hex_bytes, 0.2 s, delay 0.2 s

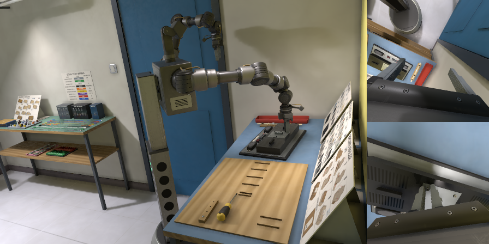R 525 665 1683, 0 100 0, -7 0 -100, 15. L 211 229 2118, 0 100 0, 24 0 97, 110. Base. Camera 738, -4 30 95, 99 15 0

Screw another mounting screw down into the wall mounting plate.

8017FE8047FA7FE252DDB800800800800800800000800800800
